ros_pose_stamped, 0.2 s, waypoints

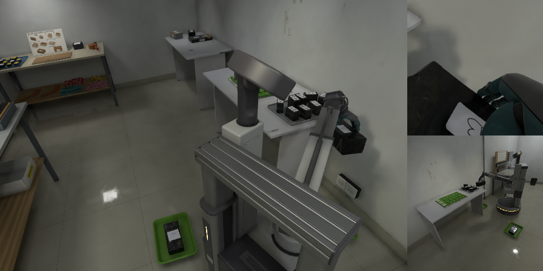R 702 159 803, -1 0 -100, 86 -52 -1, 93, tips 15 -15 120, 21 108 117, 4 107 122, -13 108 118, -28 97 101. Base. Camera -536 -275 1587, 48 67 -57, 78 -62 -8
pose: {position: {x: 0.7017, y: 0.1590, z: 0.8034}, orientation: {x: -0.870, y: -0.492, z: 0.006, w: 0.004}}
gripper: {position: 0.0931}
thumb: {thumb_x: 0.0149, thumb_y: -0.0146, thumb_z: 0.1204}
index: {index_x: 0.0214, index_y: 0.1079, index_z: 0.1173}
middle: {middle_x: 0.0041, middle_y: 0.1075, middle_z: 0.1217}
ring: {ring_x: -0.0126, ring_y: 0.1080, ring_z: 0.1176}
little: {little_x: -0.0284, little_y: 0.0972, little_z: 0.1008}
base: {forward: 0.0000, left: 0.0000, turn_left: 0.000}

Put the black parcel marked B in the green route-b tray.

pose: {position: {x: 0.7175, y: 0.1356, z: 0.7442}, orientation: {x: -0.871, y: -0.492, z: 0.005, w: 0.002}}
gripper: {position: 0.0924}
thumb: {thumb_x: 0.0116, thumb_y: 0.0013, thumb_z: 0.1224}
index: {index_x: 0.0214, index_y: 0.0979, index_z: 0.1203}
middle: {middle_x: 0.0045, middle_y: 0.1004, middle_z: 0.1227}
ring: {ring_x: -0.0124, ring_y: 0.1011, ring_z: 0.1198}
little: {little_x: -0.0284, little_y: 0.0972, little_z: 0.1010}
base: {forward: 0.0002, left: 0.0000, turn_left: 0.000}
